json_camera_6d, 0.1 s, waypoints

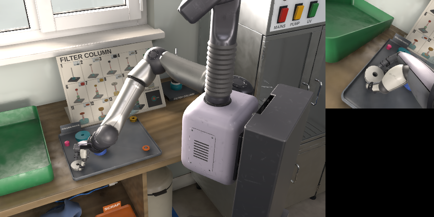R -298 192 1198, -37 87 31, -46 -47 75, 28, tips 13 10 104, 13 66 105, 5 37 59, -8 34 53. Base. Camera 811, -1 -85 -53
{"arm": {"position": [-0.298, 0.192, 1.198], "rotation": [-0.805, -0.135, -0.578, -0.463, -0.468, 0.753], "gripper": 0.028, "thumb": [0.013, 0.010, 0.104], "index": [0.013, 0.066, 0.105], "middle": [0.005, 0.037, 0.059], "ring": [-0.008, 0.034, 0.053]}, "base": [0.000, 0.000, 0.000]}

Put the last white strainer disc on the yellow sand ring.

{"arm": {"position": [-0.297, 0.184, 1.197], "rotation": [-0.809, -0.129, -0.574, -0.459, -0.471, 0.753], "gripper": 0.014, "thumb": [0.013, 0.026, 0.103], "index": [0.014, 0.053, 0.104], "middle": [0.005, 0.037, 0.058], "ring": [-0.008, 0.034, 0.052]}, "base": [0.000, 0.000, 0.000]}
